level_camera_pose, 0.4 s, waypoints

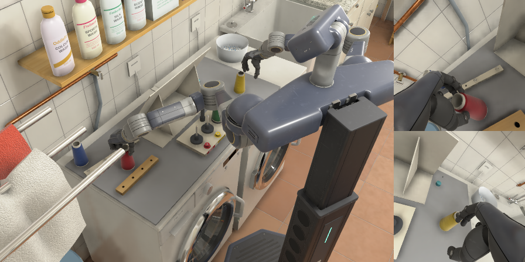R 245 1054 1463, 1 100 0, -54 1 84, 51, tips 15 14 124, 24 80 125, 7 80 126, -10 40 66, -21 39 59. L -278 1126 1051, 0 100 0, 81 0 -59, 35, tips 15 -22 124, 24 -72 126, 6 -72 125, -10 -40 65, -21 -39 59. Base. Camera 1229, 0 70 72, 100 0 0
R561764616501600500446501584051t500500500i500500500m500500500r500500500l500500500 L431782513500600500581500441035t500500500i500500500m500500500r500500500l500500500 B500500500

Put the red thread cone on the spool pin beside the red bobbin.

R554770631500600500415500553051 L431782513499600500581500441018t501485497i499510498m500508498r500500496l502500496
